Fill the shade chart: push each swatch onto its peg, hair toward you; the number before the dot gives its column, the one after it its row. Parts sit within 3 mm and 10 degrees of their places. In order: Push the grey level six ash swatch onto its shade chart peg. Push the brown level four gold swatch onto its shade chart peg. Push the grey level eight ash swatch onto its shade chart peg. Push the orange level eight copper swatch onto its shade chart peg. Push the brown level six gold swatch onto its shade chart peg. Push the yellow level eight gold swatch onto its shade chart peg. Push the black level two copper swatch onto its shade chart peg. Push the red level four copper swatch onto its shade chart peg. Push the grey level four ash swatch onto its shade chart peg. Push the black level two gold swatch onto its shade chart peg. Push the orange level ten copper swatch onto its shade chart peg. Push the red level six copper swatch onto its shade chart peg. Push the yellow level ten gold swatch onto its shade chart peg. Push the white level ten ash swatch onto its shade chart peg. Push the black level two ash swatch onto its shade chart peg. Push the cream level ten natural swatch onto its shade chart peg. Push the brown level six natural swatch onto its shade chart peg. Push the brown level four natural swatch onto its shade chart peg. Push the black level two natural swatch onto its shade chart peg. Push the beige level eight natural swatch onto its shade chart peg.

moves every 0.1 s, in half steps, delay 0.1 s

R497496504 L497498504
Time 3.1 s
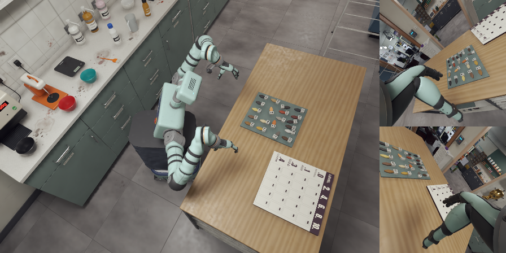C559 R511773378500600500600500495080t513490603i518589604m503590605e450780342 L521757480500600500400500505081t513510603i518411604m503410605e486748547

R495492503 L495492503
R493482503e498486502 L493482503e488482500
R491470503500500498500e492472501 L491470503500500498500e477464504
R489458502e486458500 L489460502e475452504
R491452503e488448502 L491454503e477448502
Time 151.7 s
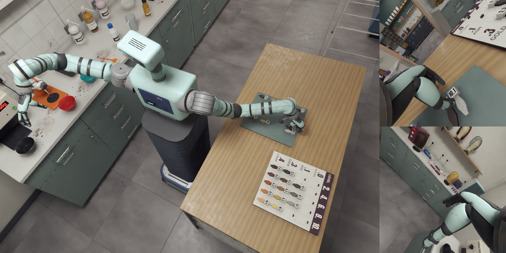C559 R307697393500600500453500412080t513490603i518589604m503590605e310696473 L617822428495600502411494545024t512486605i513436606m506463562e528788444

hold
hold
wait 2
L500496498
L501496496
hold
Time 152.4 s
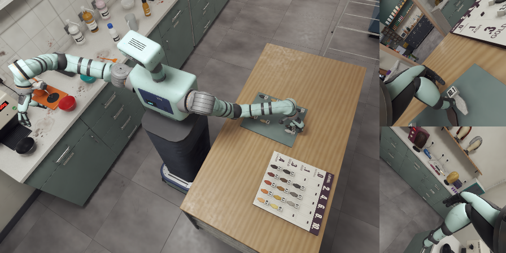C559 R307697393500600500453500412080t513490603i518589604m503590605e310696473 L617822428495600503411494545024t512486605i513436606m506463562e528788444

hold
hold
L498510500t500494500i500506500
L498522500
L500522498t500494500i500506500
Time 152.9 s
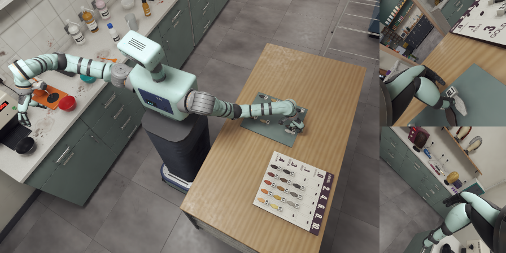C559 R307697393500600500453500412080t513490603i518589604m503590605e310696473 L616825427495600502411494545018t512483605i513440606m506463562e527789444

L500516498t500495500i500507500
L498510498t500496500i500507500
Lt500495500i500507500
L500500500t500495500i501507500
Lt500495500i500502500
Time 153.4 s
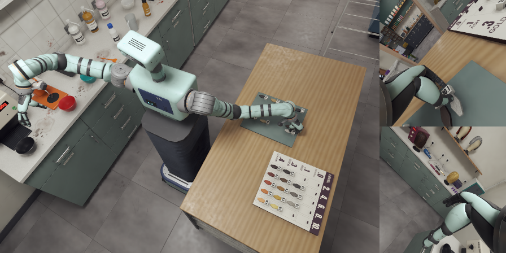C559 R307697393500600500453500412080t513490603i518589604m503590605e310696473 L616827427495600503411494545009t512477605i513447606m506463562e527789443

Lt500494500i500501499
Lt500497500i500503499
Lt501494498i502511497
Lt501490497i502515496m500500498
L500500498t501486495i503517494m500500497
L500494498
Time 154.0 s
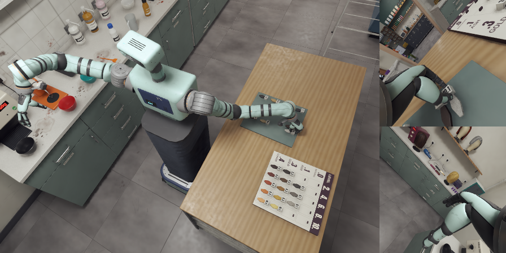C559 R307697393500600500453500412080t513490603i518589604m503590605e310696473 L617827427495600503411494545006t513475605i513450606m506463561e527789443

L498484498i502515495m500500497
L499468496i502514495
L498458489
L493456458m500500497e503506484
L485460422e502514466
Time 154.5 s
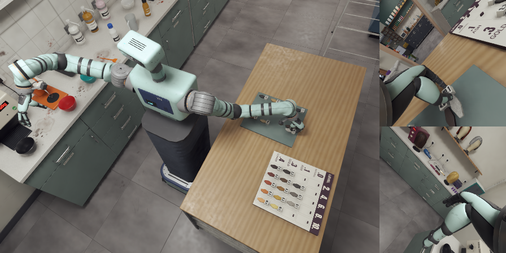C559 R307697393500600500453500412080t513490603i518589604m503590605e310696473 L616820425495600503411494545006t512475605i513450606m506463557e528789443

L479474393e500518453
L480488379498502500500m500500498e497518443
L478496375e499516435
L477498374e499514431
L477496374m500499499e500510429
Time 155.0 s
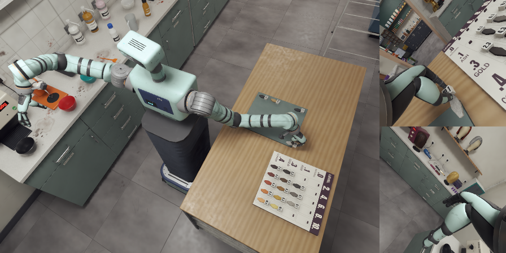C559 R307697393500600500453500412080t513490603i518589604m503590605e310696473 L610816395495600502411495546006t512475605i513450606m506463554e527794427

L478498377498500502500e502506427
L478498377e502500427
L476498376e500496425
L476496376
L476496376498502500500
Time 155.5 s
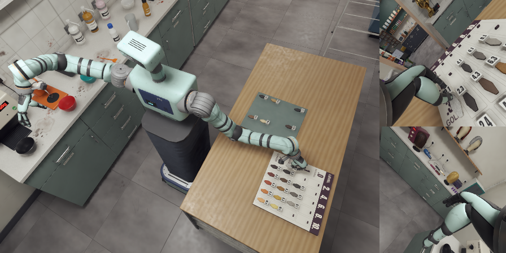C559 R307697393500600500453500412080t513490603i518589604m503590605e310696473 L603816360494600501411494546007t512475605i513450606m506462553e527793406

L478496377
L478498377
L476500376
L477502381
L479506393498502502500
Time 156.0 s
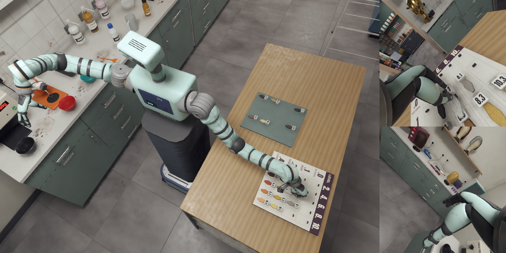C559 R307697392500600500453500412080t513490603i518589604m503590605e310696473 L597817326494600501412494546007t512475605i513450606m506462553e528785385

L482512412
L489516445498500500500
L496514477
L499508496
hold
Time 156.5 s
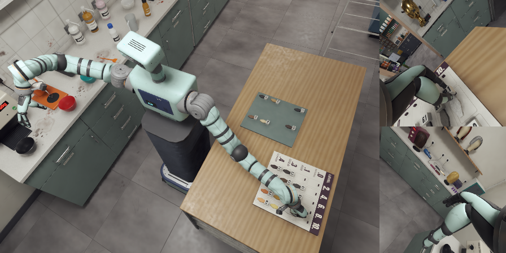C559 R307697392500600500453500412080t513490603i518589604m503590605e310696473 L593821309494600501412494547007t512475605i513450606m506462553e528779376

hold
hold
hold
L500496502
hold
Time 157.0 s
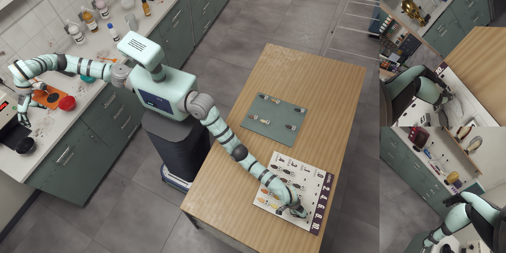C559 R307697392500600500453500412080t513490603i518589604m503590605e310696473 L593821309494600501412495547007t512475605i513450606m506462553e528779376

L499494504
hold
hold
hold
L502504502500498500500
L504510503500494500500
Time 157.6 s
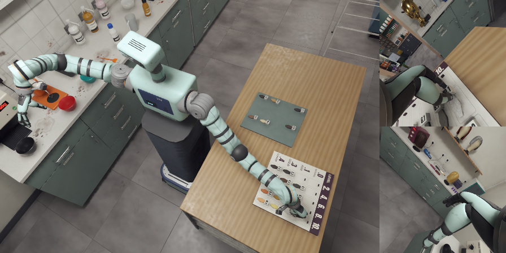C559 R307697392500600500453500412080t513490603i518589604m503590605e310696473 L593821309494600501412495547007t512475605i513450606m506462553e528779376

L502514502
L500514502
L499512504
L500510502
L500504502
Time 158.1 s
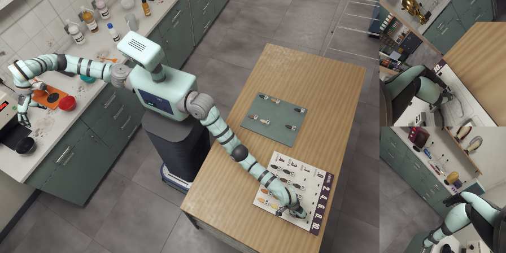C559 R307697392500600500453500412080t513490603i518589604m503590605e310696473 L594826309494600501411494544007t512475605i513450606m506462553e528779376

hold
Lt502486496
hold
Lt502489497i502511497
Lt501496499i501504499
L500496502t500501500i500499500
Lt500501500
L500494502t500502500i500499500
L500486502t500502500i500498500
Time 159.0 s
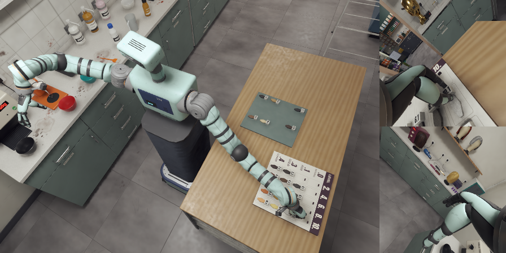C559 R307697392500600500453500412080t513490603i518589604m503590605e310696473 L594826309494600501411494545010t512477605i513448606m506462553e528779376

L499478504t500505500i499493499m500500501
L501468508t500510500i499488499m500499503
L505460519498496500500t500512500i499486499m500500504
L515462555496484501500t500508500i500490500m500502507
L525470593494474501500t500503500
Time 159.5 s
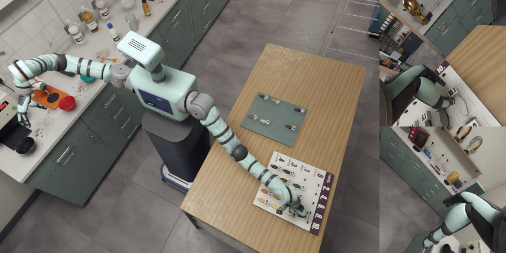C559 R307697392500600500453500412080t513490603i518589604m503590605e310696473 L594819312494600499409495542027t512488605i512435605m506462557e527782379

L529482614494468499500
L532492625494464499500m499500502
L531496627494464499500
L531498627494464499500
L531500627494462499500e493522552
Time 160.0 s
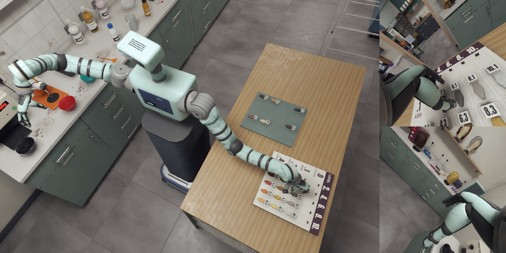C559 R307697392500600500453500412080t513490603i518589604m503590605e310696473 L603816343496599490401497513029t512489605i512432606m505464562e524792393

L532500625494462497500e497518552
L532498625494464497500
L531498627494464497500
L532498625495464495500
L532498623495464495500
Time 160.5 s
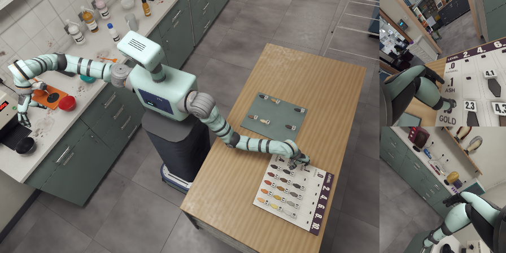C559 R307697392500600500453500412080t513490603i518589604m503590605e310696473 L613816377503599483402499479029t512489605i512432606m505464562e523796406

L532498623495464495500
L530498623497464495500
L530498623497462495500e515494545
L530498623497462493500
L530498623497464493500
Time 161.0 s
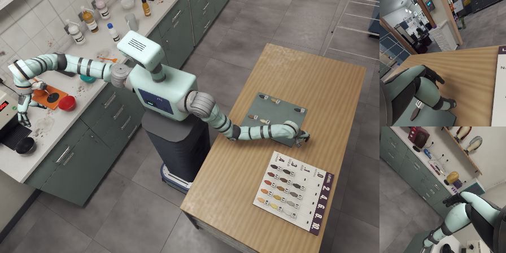C559 R307697393500600500453500412080t513490603i518589604m503590605e310696473 L622816410513597481416501446029t512489605i512432606m505464562e526795418

L530498621497464493500
L530498621497464493500
L531498619497464491500
L531500619499464492500
L529506616499464492500
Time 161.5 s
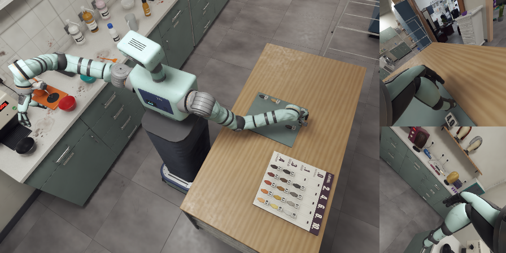C559 R307697393500600500453500412080t513490603i518589604m503590605e310696473 L631816444525595484439503421029t512489605i512432606m505464562e534789429

L525514604499468494500
L521520581499476494500
L512522549501486496500
L505518519502494498500
L501508504
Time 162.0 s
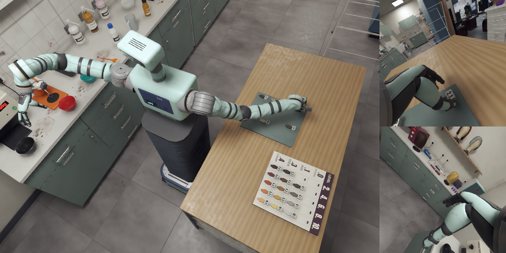C559 R308697393500600500453500412080t513490603i518589604m503590605e310696473 L638822466533594489458504410029t512489605i512432606m505464562e540781437

L498500498
hold
hold
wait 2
L500498498
L501498496
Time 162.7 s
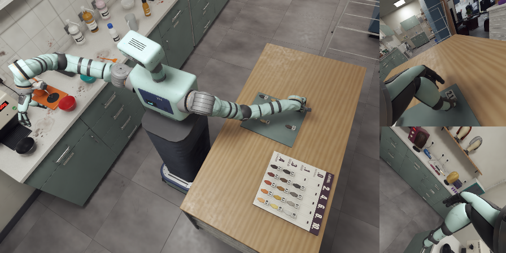C559 R307697393500600500453500412080t513490603i518589604m503590605e310696473 L638823466533594490458505409029t512489605i512432606m505464562e540782437

hold
L498498498500498500500
hold
hold
L498508500t500495500i500505500
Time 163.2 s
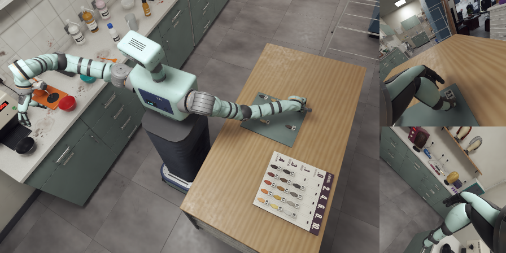C559 R307697393500600500453500412080t513490603i518589604m503590605e310696473 L638823465533594490459505409029t512489605i512432606m505464562e540781436

L498518500
L498520500t500495500i500505500
L500516498t500495500i500506500
L500510498t500495500i500506500
Lt500495500i500506500
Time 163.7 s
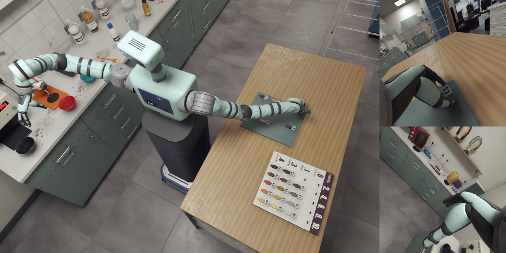C559 R307697393500600500453500412080t513490603i518589604m503590605e310696473 L638828465533594490459505409018t512482605i513440606m505464562e540781436

L498498500t500495500i500506500
Lt500495500i500506500
Lt500495500i500507500
Lt500497499i500504499
Lt501492497i501508497m500500499
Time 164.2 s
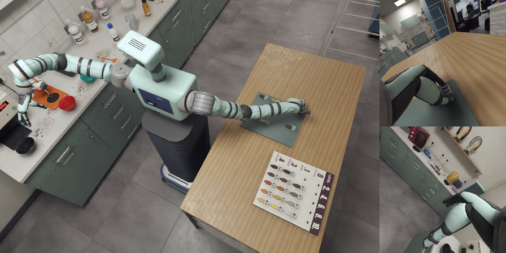C559 R307697393500600500453500412080t513490603i518589604m503590605e310696473 L638828465533594490459505409011t512478605i512445606m505464562e540781436

Lt501488496i502512495m501500497
L500496500t501487496i502512496
L500490500t501487497m500500497
L498482498m500500497
L498470498
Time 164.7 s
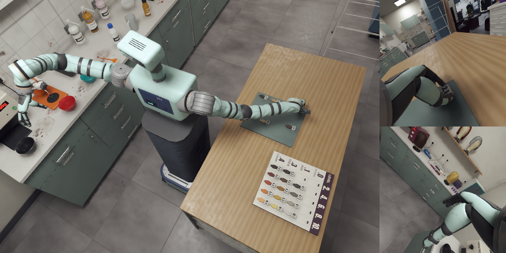C559 R308697393500600500453500412080t513490603i518589604m503590605e310696473 L638826465533594490459505409010t513478604i513446605m505464558e540781436

L497462491
L494456464m500500497
L489456435
L483470406
L480484387m500499498
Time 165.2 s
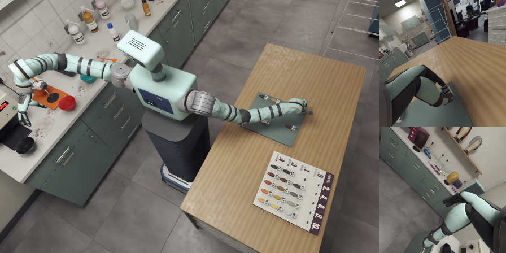C559 R307697393500600500453500412080t513490603i518589604m503590605e310696473 L635817452533594490459505409010t513477604i513446605m506463554e537786428

L479492381
L480498379e483516430
L480498379500500502500e483510432
L479498381500502502500
L479498381
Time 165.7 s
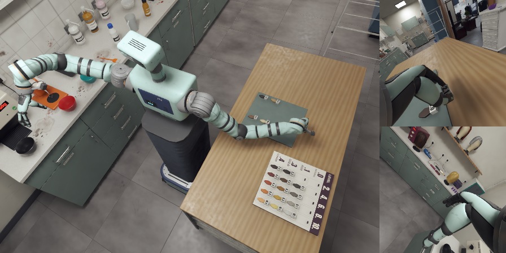C559 R307697393500600500453500412080t513490603i518589604m503590605e310696473 L629816419533594490458505409011t513477604i513446605m506462553e531790408

L479498381
L479496381500500502500
L479498381
L481498381
L479498381500502500500e493478444
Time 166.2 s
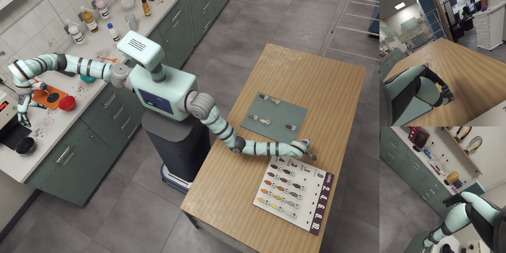C559 R307697392500600500453500412080t513490603i518589604m503590605e310696473 L623817386532594491458505409011t513477604i513446605m506462553e527787388

L479500381e497474447
L480504387500502502500
L482512402
L487518423
L492518454
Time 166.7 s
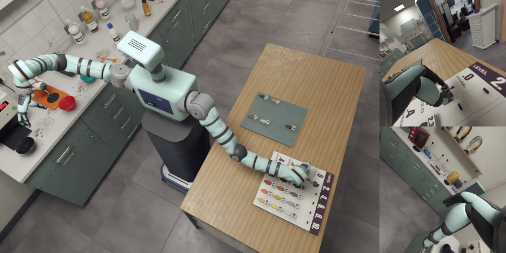C559 R307697392500600500453500412080t513490603i518589604m503590605e310696473 L618820358531595491457506410011t513477604i513446605m506462553e528779375

L497514481
L498508498
hold
hold
hold
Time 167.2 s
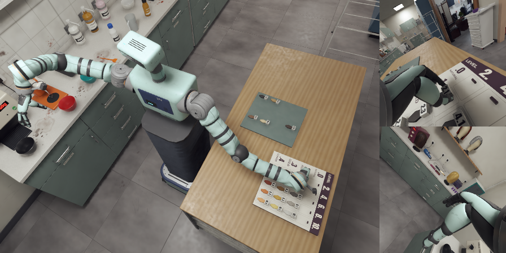C559 R307697392500600500453500412080t513490603i518589604m503590605e310696473 L617822355531595490457505410011t513477604i513446605m506462553e528777375

hold
hold
L499496504
hold
L501496504
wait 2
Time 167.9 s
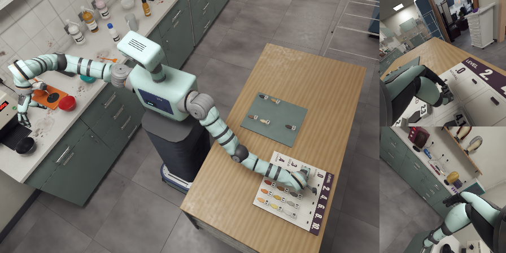C559 R307697392500600500453500412080t513490603i518589604m503590605e310696473 L617822355531595490457505410011t513477604i513446605m506462553e528778375

hold
L500504502498502500500
L500510502498504500500
L499514504
L499514504
L502512502
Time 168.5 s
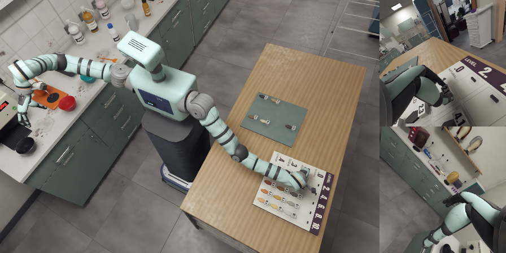C559 R307697392500600500453500412080t513490603i518589604m503590605e310696473 L617825355531595489455504411011t513477604i513446605m506462553e528778376

L502510502
L500506502
hold
hold
hold
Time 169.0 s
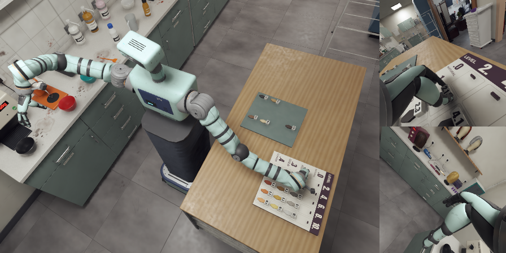C559 R307697392500600500453500412080t513490603i518589604m503590605e310696473 L618827355531594489455504411011t513477604i513446605m506462553e529778376

L500498502t500490498i501509498
L500496502t500497499i500503499
L500494502t500501500i500499500
L500492502t500501500i500499500
L500486502t500502500i500498500
L500480502t500502500i500498500
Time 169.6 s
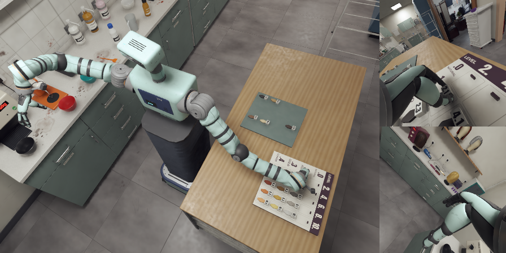C559 R307697392500600500453500412080t513490603i518589604m503590605e310696473 L618826355531595489455504411014t512479605i512444605m506462553e529778376

L497470506500502502500t500505500i500494500m500500501
L496460513500506502500t500506500i500493500m500501505
L484460544501520504500m500502506
L471466578503534507500i500497500m500501506
L460476603503544509500m500500505e445578574
